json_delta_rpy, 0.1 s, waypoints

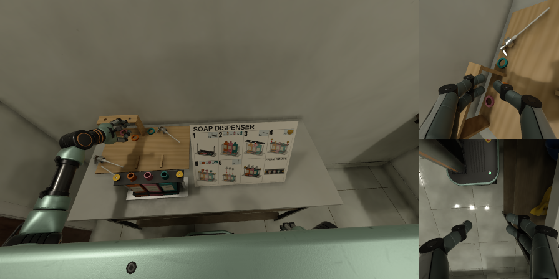R 129 -301 819, 0 -1 -100, 100 0 0, 59, tips 0 -39 145, 12 38 146, -12 38 146. L 613 366 938, 72 -27 -64, -69 -28 -67, 14, tips 0 16 146, 12 -15 147, -12 -15 147. Base. Camera 123 1 1545, 56 -3 -83, -5 -100 0

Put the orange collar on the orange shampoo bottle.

{"right": {"position": {"x": -0.3, "y": -0.5, "z": -0.2}, "rotation": {"roll": 0.2, "pitch": 0.0, "yaw": 0.2}, "grip": 0.48, "thumb": {"thumb_x": 0.0, "thumb_y": -0.3, "thumb_z": 0.0}, "index": {"index_x": 0.0, "index_y": 1.1, "index_z": 0.2}, "middle": {"middle_x": 0.0, "middle_y": 1.1, "middle_z": 0.2}}, "left": {"position": {"x": -0.2, "y": -0.7, "z": 0.6}, "rotation": {"roll": 0.7, "pitch": -0.3, "yaw": -0.5}, "thumb": {"thumb_x": 0.0, "thumb_y": 0.3, "thumb_z": 0.5}, "index": {"index_x": 0.0, "index_y": -0.3, "index_z": 0.1}, "middle": {"middle_x": 0.0, "middle_y": -0.3, "middle_z": 0.1}}, "base": {"forward": 0.1, "left": 43.5, "turn_left": 0.0}}
